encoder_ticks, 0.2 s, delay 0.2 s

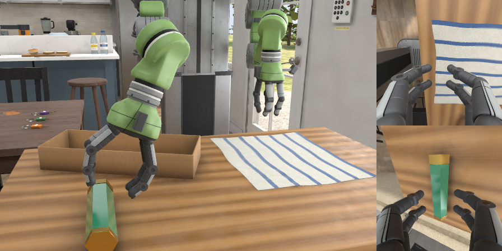R joints 4 38 26 39 122 110 43, 694 -342 77, 16 -40 -90, -4 91 -41, 59, tips 18 -37 147, 18 37 147, -18 37 147, -18 -37 147. L joints -17 -65 83 100 106 163 -56, 293 135 90, 0 0 -100, 100 1 0, 30, tips 18 23 147, 18 -23 147, -18 -23 147, -18 23 147. Torso joints 704. Base. Camera 1270 -330 340, -94 20 -28, 21 98 0
2099,2475,2345,2488,3433,3304,2539,59,18,-37,147,18,37,147,-18,37,147,-18,-37,147,1858,1305,2996,3182,3258,3903,1406,30,18,23,147,18,-23,147,-18,-23,147,-18,23,147,704,0,0,2048

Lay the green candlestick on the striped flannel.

2119,2555,2222,2432,3499,3167,2623,55,18,-34,147,18,34,147,-18,34,147,-18,-34,147,1858,1305,2995,3184,3258,3903,1407,30,18,23,146,18,-23,147,-18,-23,147,-18,23,147,704,0,0,2048
